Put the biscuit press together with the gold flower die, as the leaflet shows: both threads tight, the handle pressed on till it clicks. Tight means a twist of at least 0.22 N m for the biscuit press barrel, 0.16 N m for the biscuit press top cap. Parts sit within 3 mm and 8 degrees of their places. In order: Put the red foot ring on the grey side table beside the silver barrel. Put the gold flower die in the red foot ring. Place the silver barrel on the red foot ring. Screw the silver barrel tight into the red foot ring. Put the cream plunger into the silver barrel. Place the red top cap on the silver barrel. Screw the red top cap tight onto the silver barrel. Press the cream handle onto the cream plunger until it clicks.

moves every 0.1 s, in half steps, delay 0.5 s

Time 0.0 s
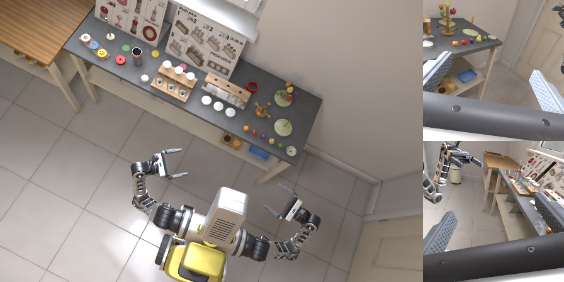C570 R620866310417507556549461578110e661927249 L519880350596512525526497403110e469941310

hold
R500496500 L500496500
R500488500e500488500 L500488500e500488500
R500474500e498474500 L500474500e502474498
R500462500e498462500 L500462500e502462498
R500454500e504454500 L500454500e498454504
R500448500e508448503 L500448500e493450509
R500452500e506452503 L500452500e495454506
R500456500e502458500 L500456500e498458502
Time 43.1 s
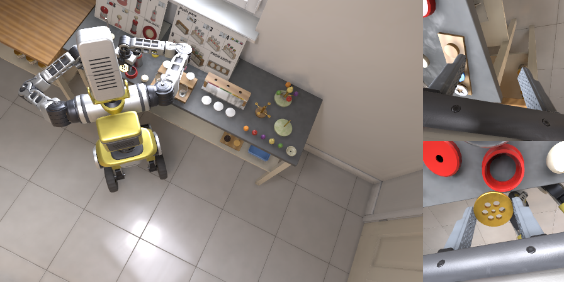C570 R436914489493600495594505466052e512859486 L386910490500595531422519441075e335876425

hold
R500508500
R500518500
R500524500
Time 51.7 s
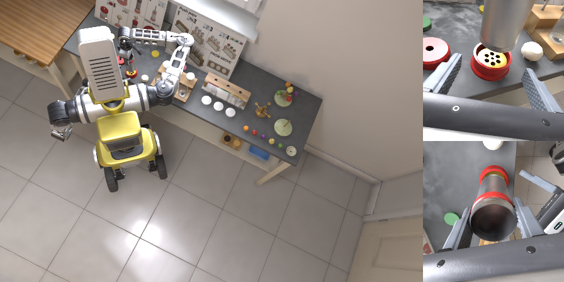C570 R441898493500600500481500402053e513844489 L433924487574538556561500421086e365909390

R502504500506500505500 L508504505
R502508496511500507500 L517508510
R505510492511500507500 L526512517
R505510494509500507500 L530514521500500500497
R502508496506500505500 L528514519
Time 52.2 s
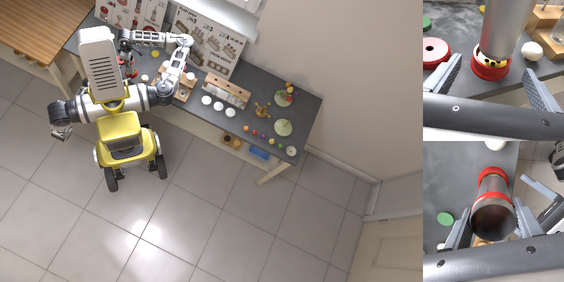C570 R440901493500600500484500401053e512846488 L433924487574538556561500421086e365909390

R500506498 L526512517500500500490
R502502498 L519510514500500500495
R504502496 L513508509
L506504505
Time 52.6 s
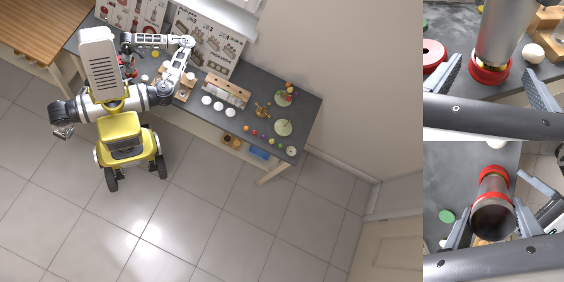C570 R441903492495600507484506401053e516847487 L437925490574538556561500421086e369910394

R500502496498500498500
R498502502492500495500
R495502508489500493500 L500500500
R493502509489500493500
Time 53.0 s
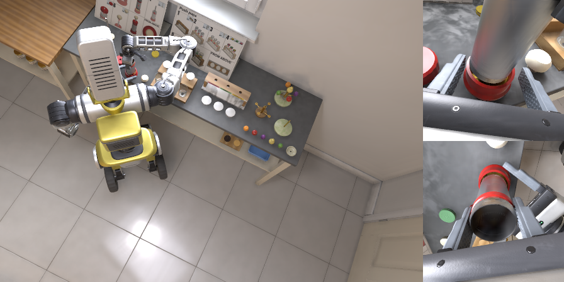C570 R442904491494599509484508402053e517848487 L442928493574538556561500420078e372910397

R493504505492500495500
R498502504496500498500
hold
hold
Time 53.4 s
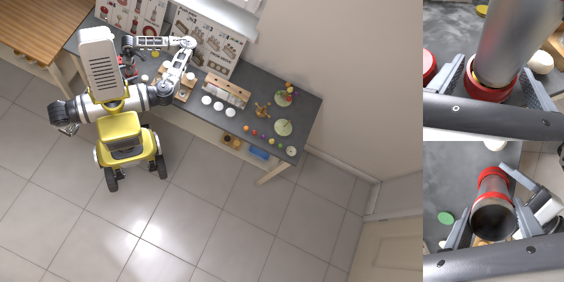C570 R442905491496600506484506401053e516848487 L443928494574538556561500420078e372910397

L500500500500500500470
R500502500500504500500 L498500502
R500502500500526500500
R500502502500554500500
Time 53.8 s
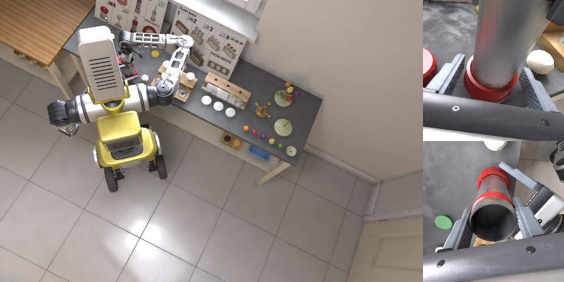C570 R441905493500600500484500401053e513848488 L443928494574538556561500420078e373910397

R500502502500582500500
R500502500500602500500
R500502500500612500500
R500502500500612500500
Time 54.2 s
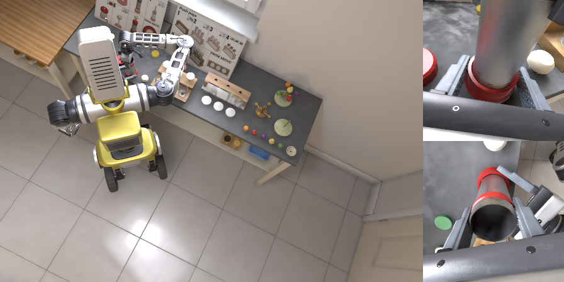C570 R441905492500600500481500402053e513848488 L443928494574538556561500420065e372910397

R500502500500612500500
R500502500500612500500
R500502500500612500500
R500502500500612500500
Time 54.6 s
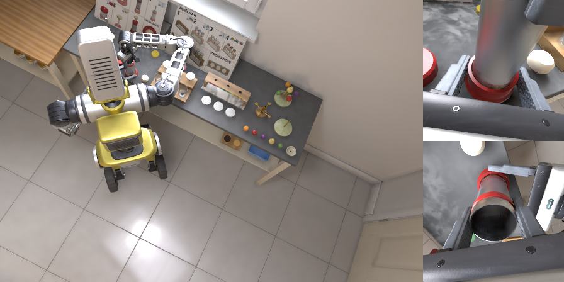C570 R441905492500600500427500432053e513850488 L443928494574538556560500420065e372910397

R500502500500612500500
R500502500500612500500
R500502502500612500500
R500502502500614500500e502506498
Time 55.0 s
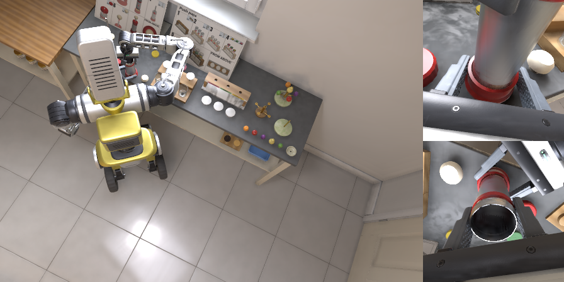C570 R441905492500600500400500498053e513851487 L443928494574538556560500420065e372910397

R500502500500614500500
R500502500500612500500
R500502500500612500500
R500502500500612500500
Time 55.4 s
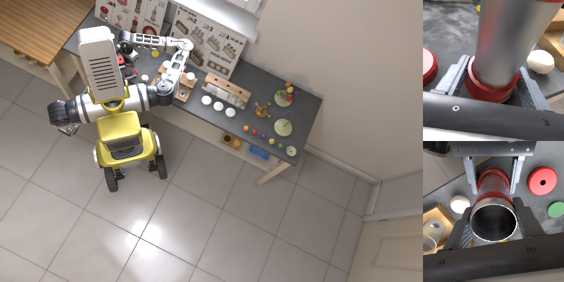C570 R441905492500600500438500579053e512855487 L443928494574538556560500420065e372910397

R500502500500612500500
R500502500500612500500
R500502500500612500500
R500502500500612500500
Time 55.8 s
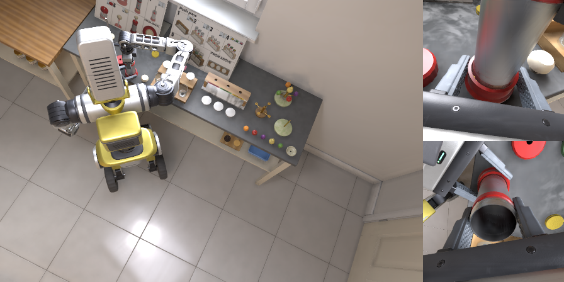C570 R441906493500600500516500599053e512856486 L443928494574538556560500420065e372910397

R500502502500612500500
R500502502500612500500
R500502500500614500500
R500502500500614500500
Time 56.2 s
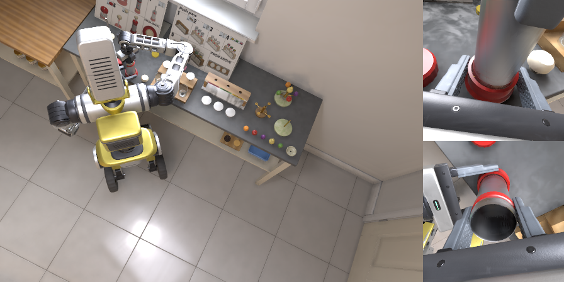C570 R441906492500600500584500555053e512859486 L443928494574538556560500420065e372910397

R500502500500612500500
R500502500500608500500
R500502500500592500500
R500502500500572500515
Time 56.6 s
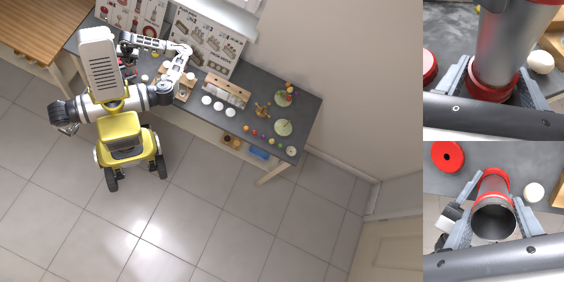C570 R441906493500600500597500476053e511863485 L443928494574538556560500420065e372910397

R500502500500542500500
hold
hold
R500500500500494500500
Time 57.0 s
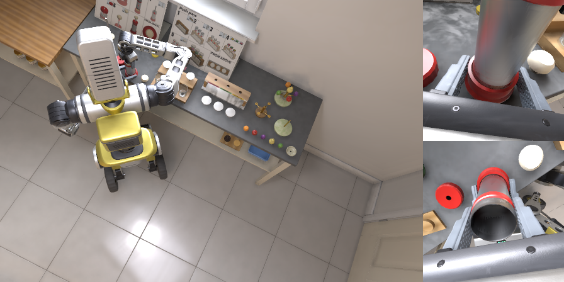C570 R441906492500600500550500413053e511867483 L442928494574538556560500420065e372910397

R500500500500470500500
R500500502500440500500
R500500502500412500500
R500500500500394500500
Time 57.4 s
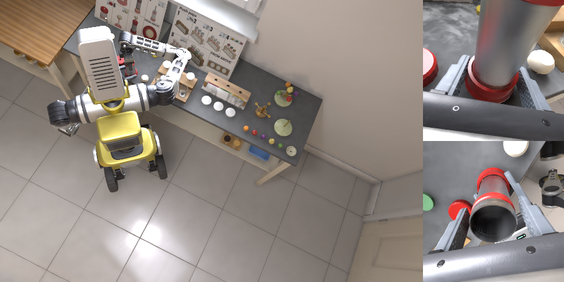C570 R441906492500600500526500403068e510868483 L442928494574538556561500420065e372910397

R500498498500384500500
R500498500500382500500
R500500500500382500500
R500502500500382500500
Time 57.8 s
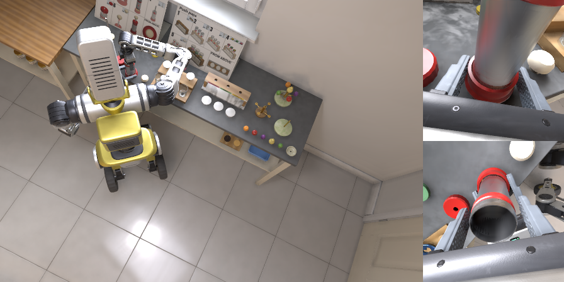C570 R441906493500600500546500411068e511867483 L442928494574538556561500420065e372910397

R500500500500382500500
R500500500500382500500
R500500500500382500500
R500500500500382502500
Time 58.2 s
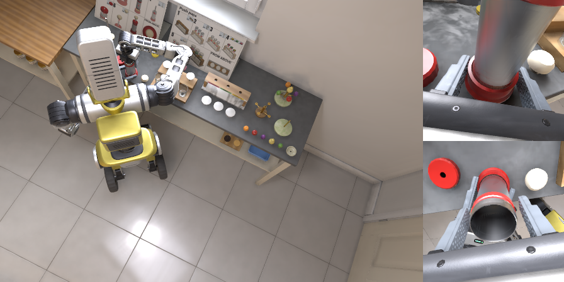C570 R441906493500600500599500484068e511862485 L442928494574538556561500420065e372910397

R500500500500382502500
R500498500500382500500e504482504
R500500500500382500500
R500500500500382500500
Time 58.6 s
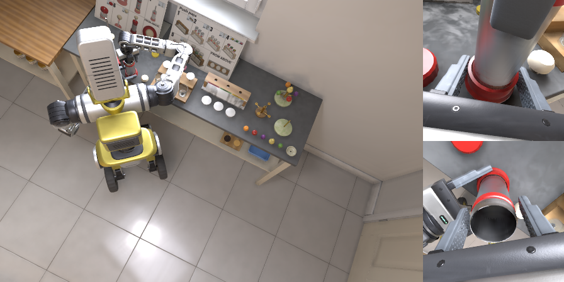C570 R441906493501600500582500557068e512860486 L442928494574538556561500420065e372910397

R500500500500382500500
R500498500500382500500
R500500500500382500500
R500500500500382500500
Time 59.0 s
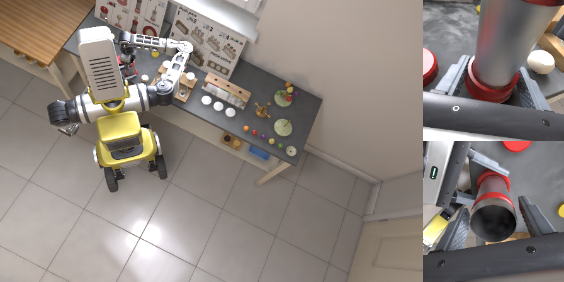C570 R441906493500600500510500600068e512856486 L442928494574538556561500420065e372910397

R500500500500382500500
R500500500500382500500
R500500500500382500500
R500500500500386500500
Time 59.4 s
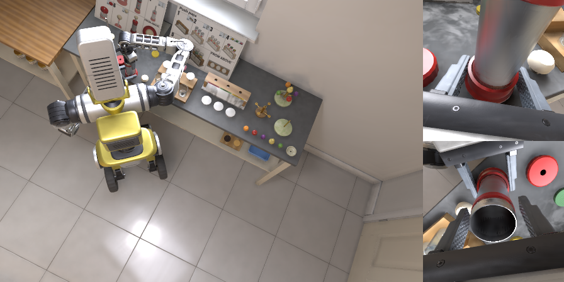C570 R441906493500600500423500563068e513853487 L442928494574538556561500420065e372910397

R500500500500402500500
R500500500500422500472
R500500500500456500500
R500500500500484500500
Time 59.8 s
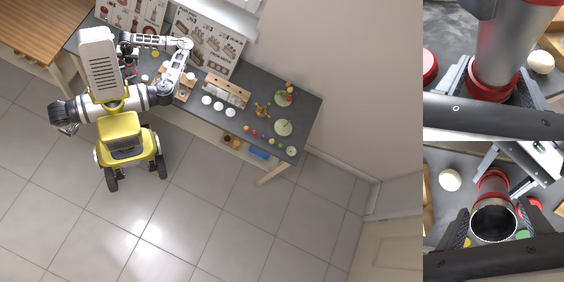C570 R441906493500600500400500493068e513852487 L442928494574538556561500420065e372910397

hold
R500500500500506500500
R500500500500530500500
R500500500500560500500
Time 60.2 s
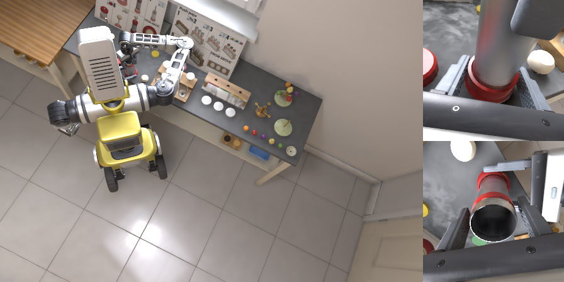C570 R441906493500600500430500428053e513850488 L442928494574538556561500420065e372910397

R500500500500588500500e498502500
R500500500500606500500
R500500500500616500500
R500500500500618500500
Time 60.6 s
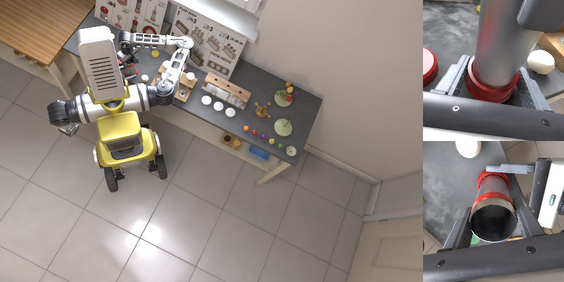C570 R441906493500600500432500426053e513850488 L442928494574538556561500420065e372910397

R500500500500618500500
R500500500500618500500
R500500500500618500500
R500500500500618500500
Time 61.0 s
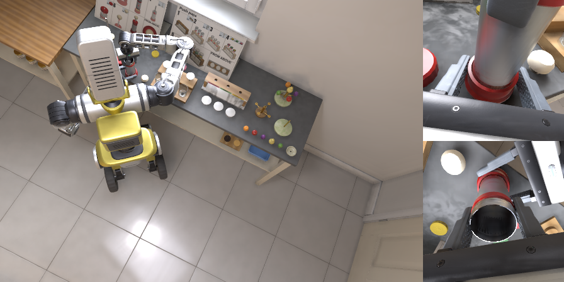C570 R441906493500600500403500474053e513851488 L442928494574538556561500420065e372910397

R500500500500618500500
R500500500500618500500
R500500500500618500500
R500500500500620500500e500506498
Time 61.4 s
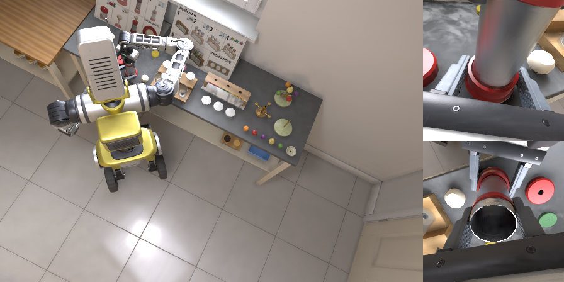C570 R441906493500600500418500557053e513853487 L442928494574538556561500420065e372910397

R500500500500620500500
R500500500500618500500
R500500500500618500500
R500500500500610500500
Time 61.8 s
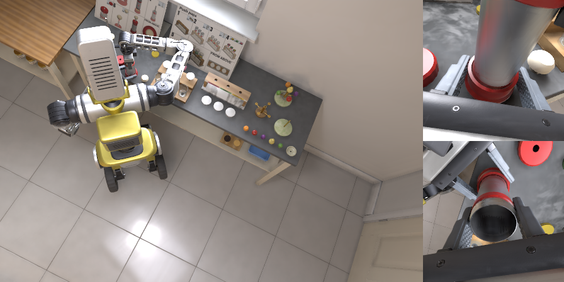C570 R441906493500600500490500600053e512856486 L442928494574538556561500420065e372910397

R500500500500570500500
hold
hold
hold
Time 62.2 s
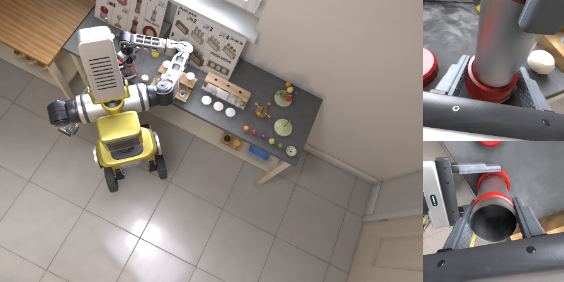C570 R441906493500600500578500563053e512859486 L442928494574538556561500420065e372910397

R500500500500548500500
R500500500500598500500
R500500500500618500500
R500500500500618500500
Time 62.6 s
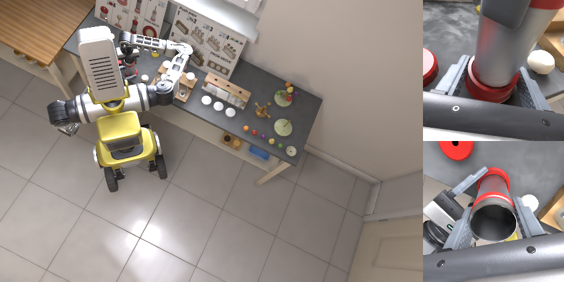C570 R441906493500600500597500526053e512860485 L442928494574538556561500420065e372910397

R500500500500618500500
R500500500500614500500
R500500500500598500500
R500500500500576500515
